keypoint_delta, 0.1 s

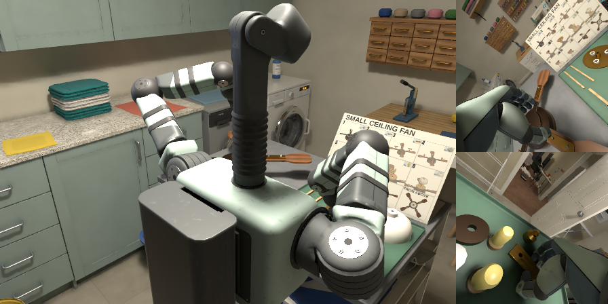R 345 712 761, 1 100 0, 27 0 -96, 13, tips 14 19 90, 15 54 90, 5 36 61, -8 34 54. L 78 430 1079, 0 100 0, -60 0 -80, 48, tips 13 -9 104, 17 -70 106, 4 -70 105, -10 -71 103. Base. Camera 712, -1 42 91, 100 1 0

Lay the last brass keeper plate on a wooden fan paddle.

R500499500503499488496499513t501512496i502487494m500500497r500500499 L500500500498500496503500504t500500500i501500499m500499501r500500500 B500500500
